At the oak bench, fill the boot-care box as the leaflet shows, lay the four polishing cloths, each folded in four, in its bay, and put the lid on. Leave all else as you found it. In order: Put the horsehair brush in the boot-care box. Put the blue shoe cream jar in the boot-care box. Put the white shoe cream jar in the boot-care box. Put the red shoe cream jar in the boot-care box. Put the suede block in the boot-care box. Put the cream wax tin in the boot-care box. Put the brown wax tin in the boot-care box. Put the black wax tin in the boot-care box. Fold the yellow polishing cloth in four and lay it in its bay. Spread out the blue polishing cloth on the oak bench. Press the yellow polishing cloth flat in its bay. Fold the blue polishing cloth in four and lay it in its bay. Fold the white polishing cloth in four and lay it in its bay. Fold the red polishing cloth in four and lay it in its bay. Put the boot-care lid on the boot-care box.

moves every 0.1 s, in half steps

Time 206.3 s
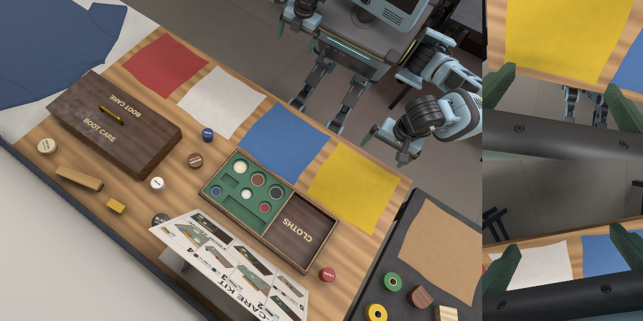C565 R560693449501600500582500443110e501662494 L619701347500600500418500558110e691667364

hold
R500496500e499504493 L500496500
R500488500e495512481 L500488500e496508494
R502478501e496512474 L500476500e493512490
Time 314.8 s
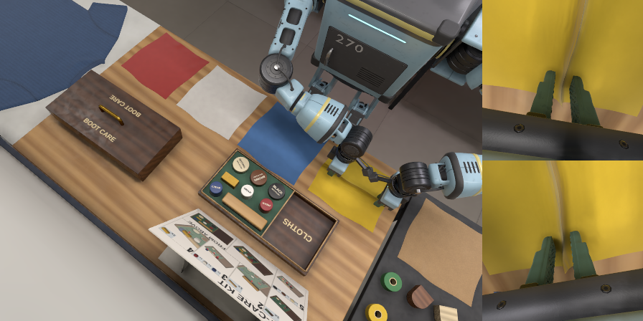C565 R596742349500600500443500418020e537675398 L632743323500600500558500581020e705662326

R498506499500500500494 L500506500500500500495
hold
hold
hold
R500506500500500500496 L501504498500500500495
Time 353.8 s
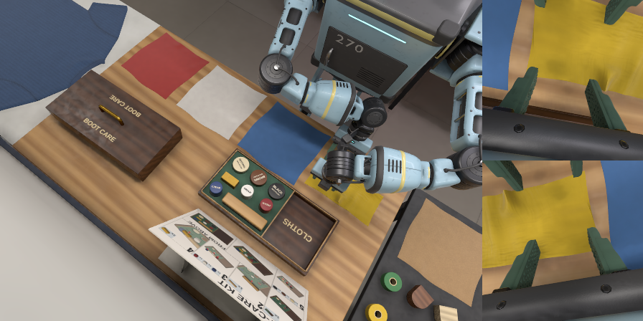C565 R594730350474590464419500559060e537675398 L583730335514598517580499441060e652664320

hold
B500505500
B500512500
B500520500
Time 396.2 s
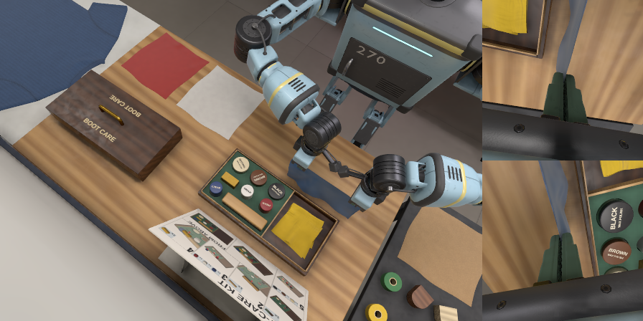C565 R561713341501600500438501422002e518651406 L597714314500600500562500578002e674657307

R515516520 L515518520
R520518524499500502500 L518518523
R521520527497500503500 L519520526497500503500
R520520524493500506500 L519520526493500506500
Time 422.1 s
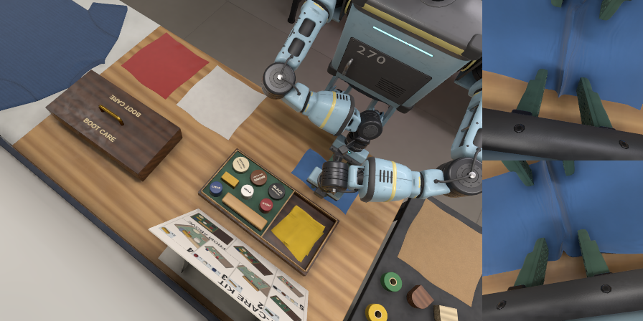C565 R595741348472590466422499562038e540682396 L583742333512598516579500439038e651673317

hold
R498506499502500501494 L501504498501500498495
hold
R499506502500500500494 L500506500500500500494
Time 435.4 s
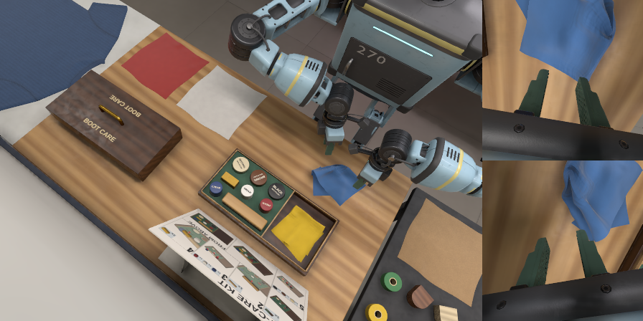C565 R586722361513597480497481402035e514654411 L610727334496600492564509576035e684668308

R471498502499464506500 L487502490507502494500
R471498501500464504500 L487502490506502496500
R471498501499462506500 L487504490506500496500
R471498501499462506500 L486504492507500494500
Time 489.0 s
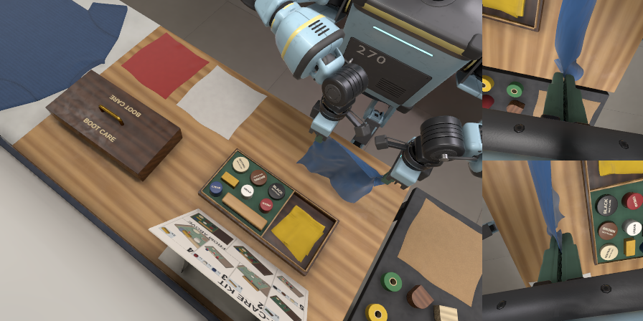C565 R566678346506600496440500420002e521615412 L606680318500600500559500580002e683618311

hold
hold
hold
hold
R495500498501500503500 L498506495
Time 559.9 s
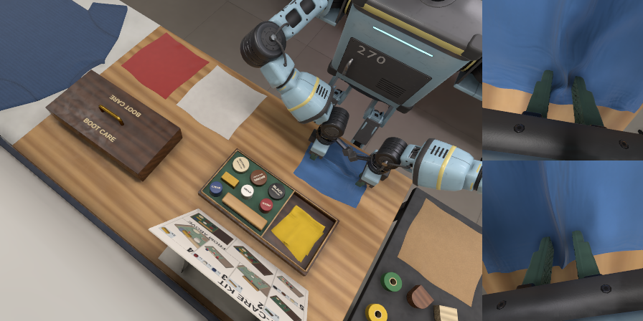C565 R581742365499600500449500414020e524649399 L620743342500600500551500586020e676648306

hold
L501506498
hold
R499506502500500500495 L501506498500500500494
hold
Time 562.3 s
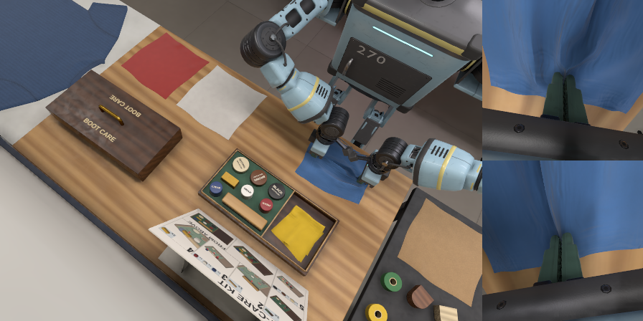C565 R581742365499600500449499414002e524649399 L620743342500600500551500586002e676648306

R499506502
hold
hold
L501504498
hold
hold
L501506498
hold
hold
R500508500
hold
hold
R499506502
hold
hold
L501504498
hold
hold
L501506498
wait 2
R500508500
hold
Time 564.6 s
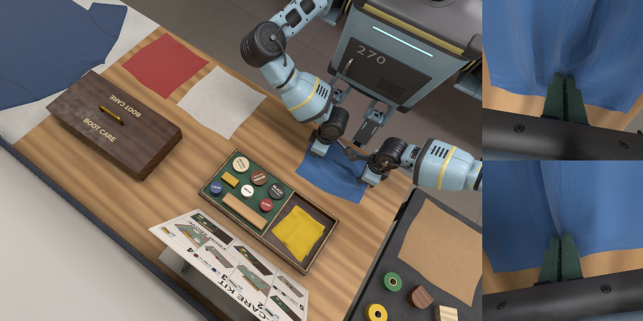C565 R581742365499600499450499414002e524649399 L620743342500600500551500586002e676648306

hold
R499506502
hold
hold
L501504498
hold
hold
L501506498
hold
hold
R500508500
hold
hold
R499506502
hold
hold
L501504498
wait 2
R498492499 L499490497
R496476498503502499500 L499472497
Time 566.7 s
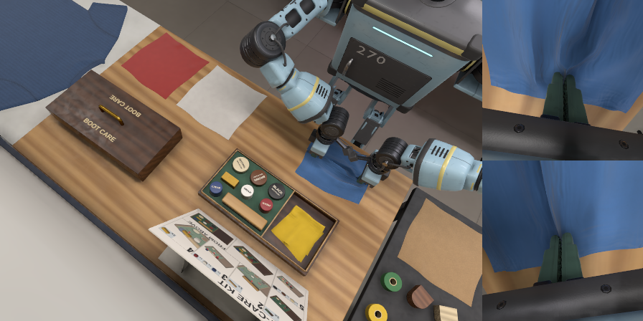C565 R581742365499600500450499414002e524649399 L620743342500600500551500586002e676648306

R495456496 L497454497
R498446495 L496446494
R495444491 L495444491
R490448487 L492446488501502498500e505462504
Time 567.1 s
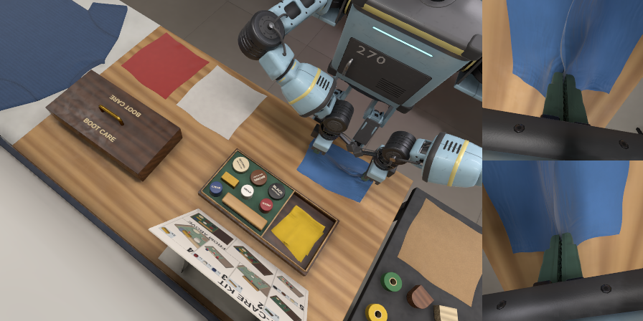C565 R580731363500600500449500414002e522642401 L619731341500600500551500586002e679641306

R485452478 L485452478
R479456469 L479456469
R475464463 L478462464
R475468458 L476464461
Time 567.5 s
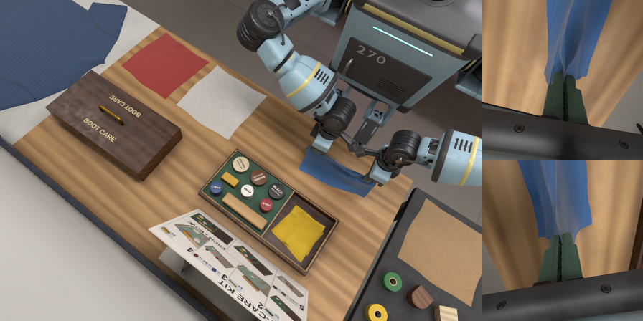C565 R577722358500600501449501414002e521637403 L616722335501600500551499586002e680634306

R475470458 L474468460
R474470460 L473470458
R471474457 L474474456
R472480455 L474478456e488488503
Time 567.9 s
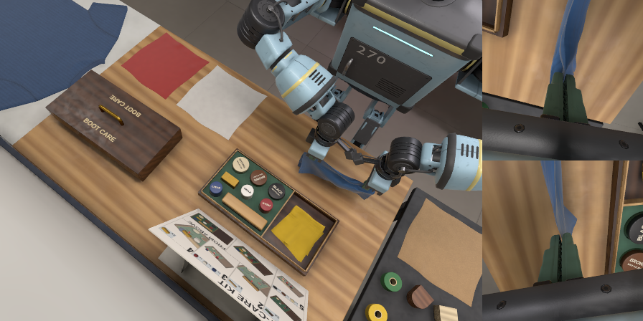C565 R570714348501600501449501414002e522635403 L609714325501600500551499586002e679632307

R471488452 L472488453
R471496452 L471496452
R476504461 L477502462
R484504471 L484502471
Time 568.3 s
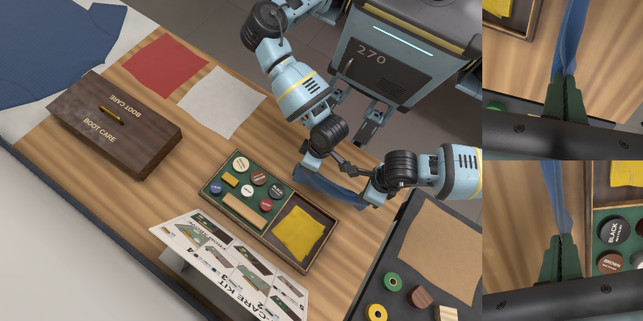C565 R564712338501600501449501414002e524637401 L603712316501600500551499586002e676632307

R493502486 L491502485
hold
R500500500 L500500500
hold
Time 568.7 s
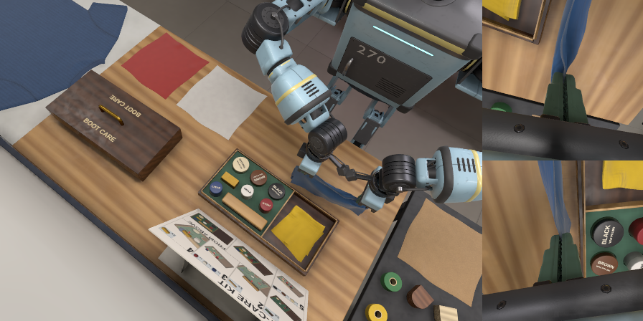C565 R563712337501600500449501414002e524637400 L602712314501600500551499586002e675633307

hold
hold
hold
hold
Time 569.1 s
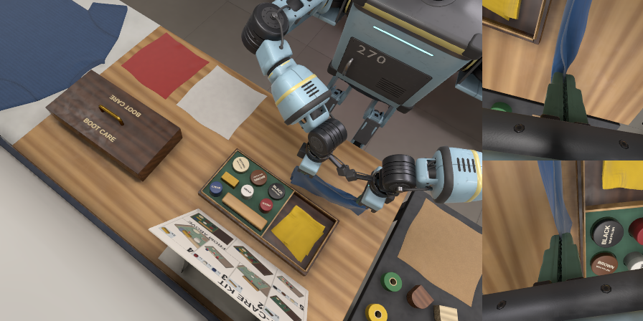C565 R563713336501600500449501414002e524637400 L602713314501600500551500586002e675633307

hold
hold
hold
hold
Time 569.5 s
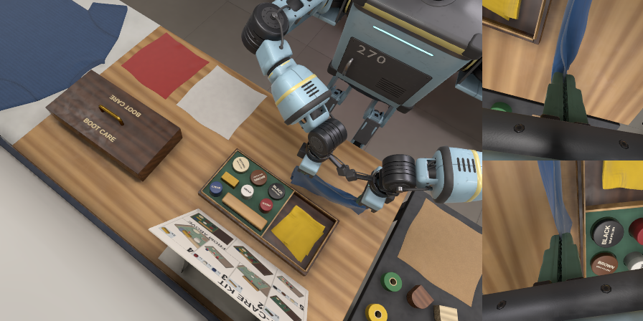C565 R563713337501600500449501414002e524637400 L602713314501600500551500586002e675633307

hold
hold
hold
R504506506 L503506508
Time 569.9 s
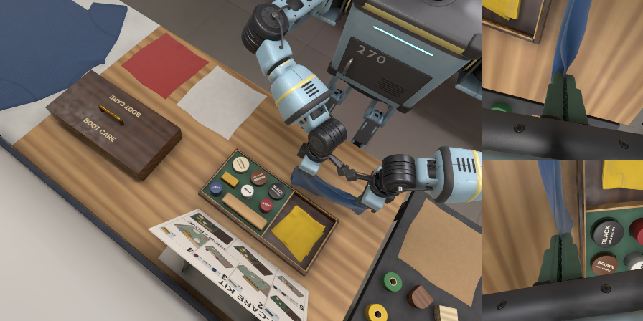C565 R563713337501600500449501414002e524637400 L602713314501600500551500586002e675633307

R509512515e500496500 L508512517
R514518523 L512518523
R517520527 L515522526
R518522528497500501500 L516522529497500503500e507498499
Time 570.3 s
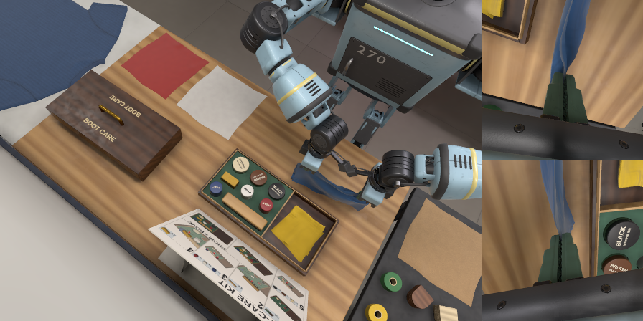C565 R566716341501600500449501414002e524637401 L605716318500600500551500586002e676634307

R517520527492500503500 L516522529491500505500
R517518527489500506500 L515520526489500506500
R517516527488500508500 L515518526488500508500
R517520527488500508500 L516520524486500507500
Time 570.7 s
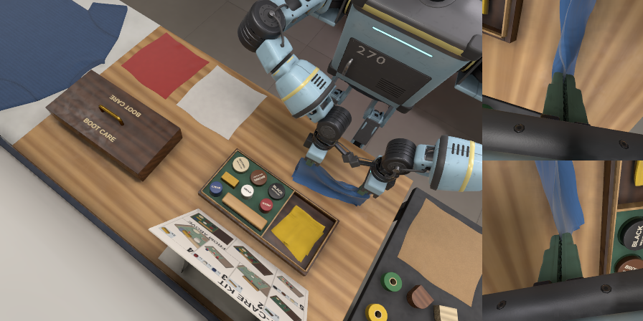C565 R570721348495600492449491414002e522637402 L609721325495599491551510585002e678634307

R516522524486500507500 L514522523485500509500
R514522523483500508500e505494498 L512524523485500509500
R514522523483500510500e510494493 L514524523483500508500
R515522522483500510500 L512524523483500510500
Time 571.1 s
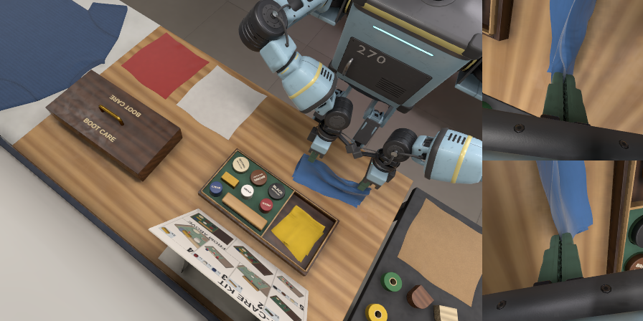C565 R573726352488597480450476417002e523636402 L612726330488597479550524583002e677635307

R514526523485500509500 L513528521483500510500
R513524521483500508500 L511524520483500510500
R511526520483500508500 L513526521485500509500
R513528521485500509500 L511528520485500509500
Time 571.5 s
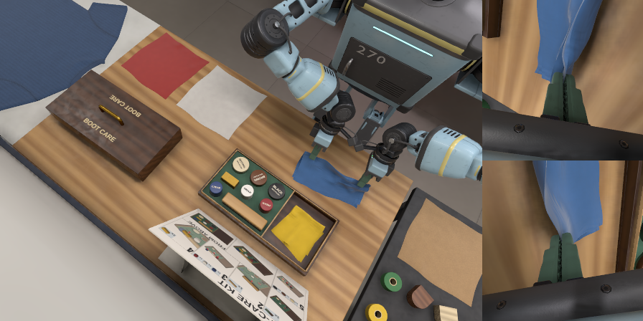C565 R576732357481593468452463420002e525640399 L614732334481593468547537580002e674642306

R512528518484500511500 L512528518483500508500
R512528516483500510500e519530482 L510528517483500510500e484552502
R512526518483500508500e521530483 L510528517485500509500e495564502
R509522515489500506500e516528488 L510524513489500506500e500558504
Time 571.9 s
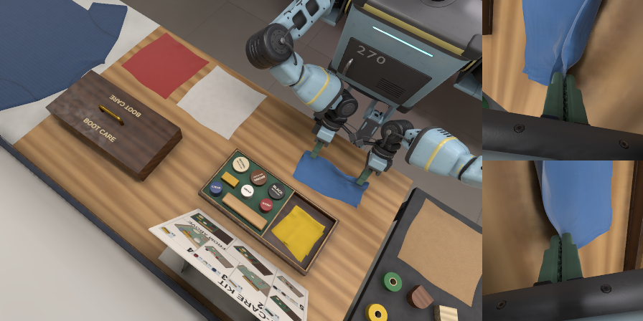C565 R578737361475587458455452425002e528647396 L616738338476588458545548575002e671653307

R507516510491500505500e512522492 L507516510491500505500e502544505
R502508505 L502508505494500504500
hold
hold
hold
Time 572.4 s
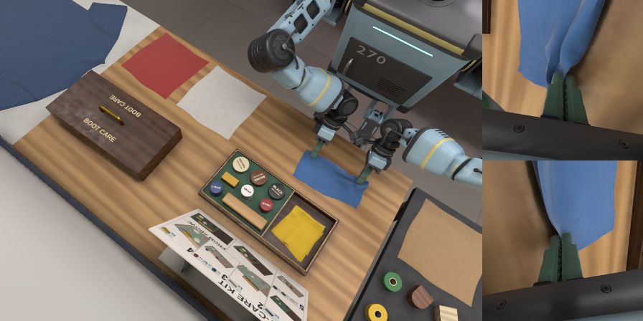C565 R579739362473585455457448427002e530650394 L617740339473585454543553573002e671659307

R503500503501500498500 L505498504503500499500
R505498509503500499500 L507496510503500497500
R508496512505500498500 L509496515503500497500
R509496515506500496500 L509496519505500498500
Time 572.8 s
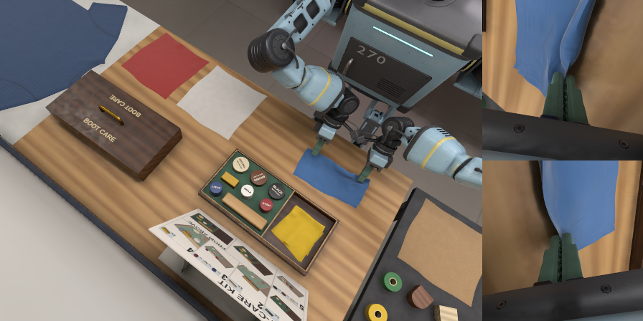C565 R580739364475587457456450425002e530650395 L619739342475586456544550574002e672659307

R508500517506500496500 L511500520506500496500
R509502515506500496500 L511504520506500496500
R508504512505500498500 L508504517506500496500
R505502509505500498500 L506504511505500498500
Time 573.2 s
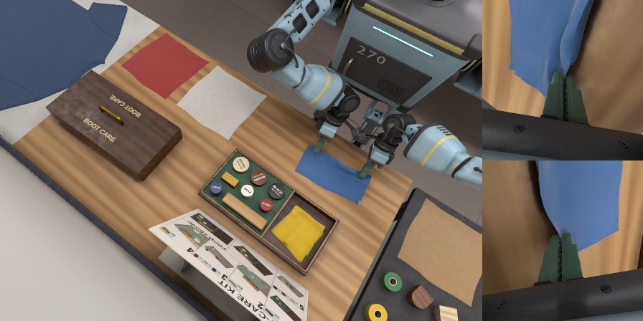C565 R582740367477589461455455423002e529650395 L621739346477589461546546576002e672660307

hold
R500500500
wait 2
R500500500500500500517 L500500500500500500516
hold
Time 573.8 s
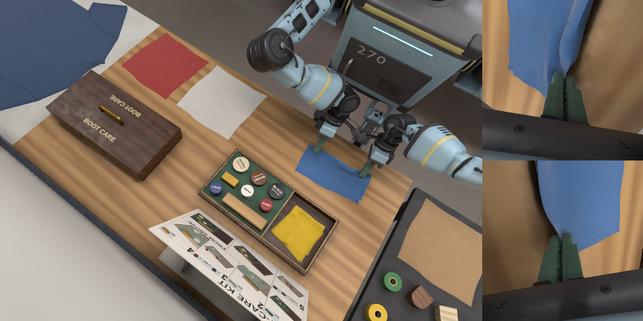C565 R582739367477590462454456423009e529650395 L621740346477589461546545577002e672660307

hold
hold
hold
hold
R503492508501500498500 L504490506503500497500
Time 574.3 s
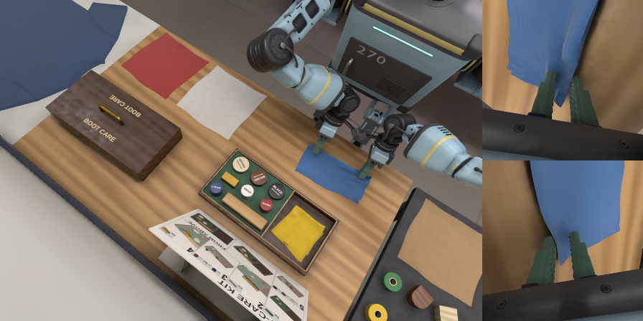C565 R582739367477590462454456423019e529650395 L621740346477589461546545577018e672660307

R507482514503500497505 L506480511509500495506
R509470515509500495500 L508472512515500491500
R506464511514500493506 L507466510518500488506
R502460505517500490500 L503460503521500487500e518450493
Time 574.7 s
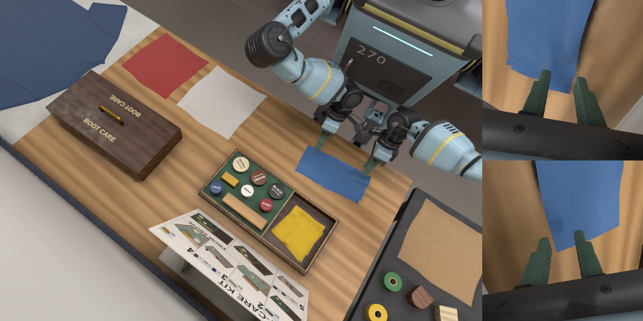C565 R584734370481593468453462420030e527645397 L623734348483594470548535581030e674654306

R499462502520500489503e485456515 L500460500523500486503e522448494
R498470499517500492500 L498468499520500489500e520462498
R499476497511500494500 L496476498515500491500
R501488498506500496500 L498490499509500495500
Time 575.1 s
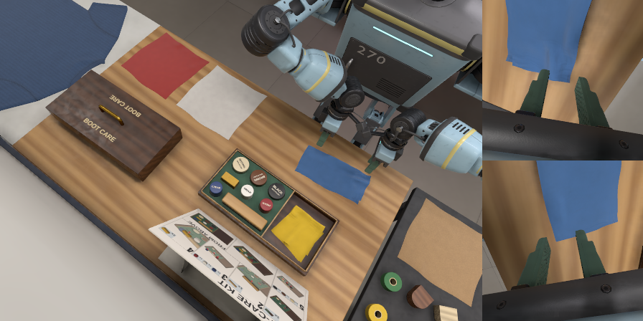C565 R584727370487597479450475417033e525638400 L622727348491598484551518584033e678646306

hold
L501500498
hold
R500500500500502500500
R500500500498508499500 L495498496501508498500
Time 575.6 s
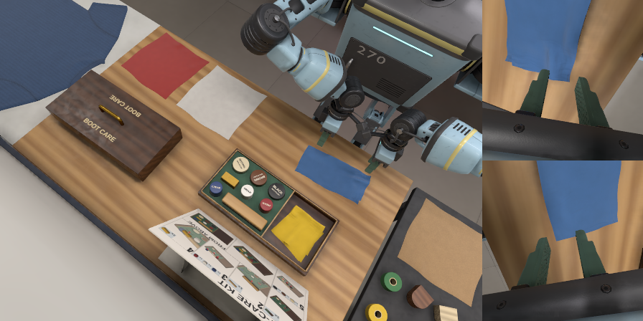C565 R584726370488597480450477417033e524637400 L622726348492599485551517585033e679645306

R500500500496516498504 L493496490503518497504
R501498503493524497500 L489494484507526494500
R502498501491530496500 L488494484508530492500
R502498501491534496500 L486492483508532492500
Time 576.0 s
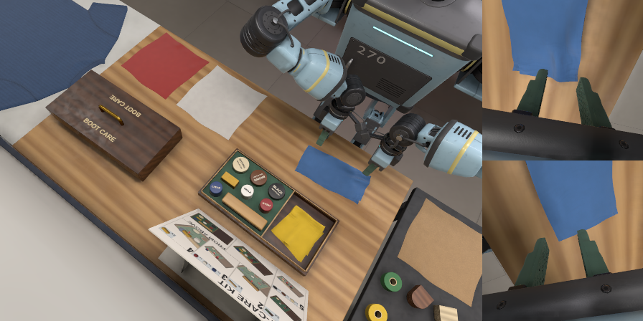C565 R584726370486596477436474428037e524640400 L620725345494599491565511575037e680643306

R502498501491534496505 L486492481507534494504
R502498501491532496500e502506496 L486494481507534494500
R504498500491530496500 L486496483506534492503
R505498498491532496500 L483496484506534492500e484486502
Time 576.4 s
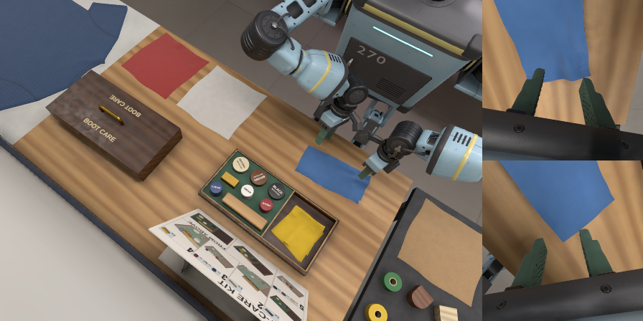C565 R584725370483595474420471448042e524642399 L617724341497600497583504556044e680640306

R508500497491532496504 L480496485508534492500
R509502495490532493500 L478498486507534494500
R511502496491532492500 L475500487507534499503
R511502494491532492500 L473500488507534499500
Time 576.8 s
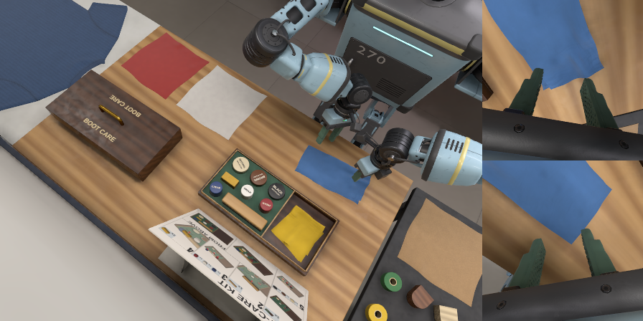C565 R586725370481594471408472472046e526647398 L612723338501600502594498533047e676639306

R514502493491532492503 L472502490507534499500
R516504494491532492500e514518489 L470504489507534499500
R517502492488532493500 L468504488507534499503
R517502490488530493500 L469504491505534498500
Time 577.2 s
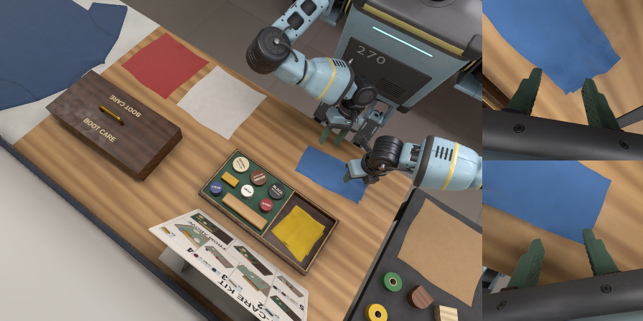C565 R589726368479593469403476494049e529651396 L606724336503600507599496510050e671641307

R517504490491530492503 L470506493505534498500e467504505
R516506489491532492500 L470506493507534499500e466506507
R516506489489532491500 L470506493507534499500
R519506482489530491500 L470512500509534500500
